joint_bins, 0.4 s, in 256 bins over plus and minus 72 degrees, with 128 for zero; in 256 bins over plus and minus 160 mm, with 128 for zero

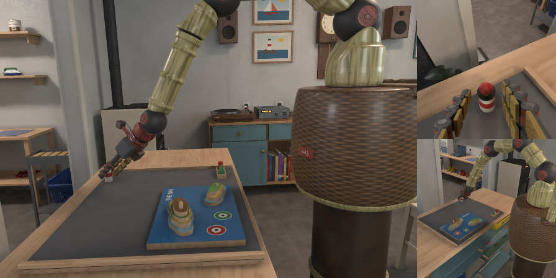R joints 22 50 46 57 -134 26 -25, 742 -382 47, 50 -55 -67, -73 -68 0, 47. Torso joints 410. Base. Camera 789 678 368, -37 -91 -21, -92 38 -3

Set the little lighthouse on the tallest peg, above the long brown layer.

128 128 128 128 128 128 128 25 128 128 128 128
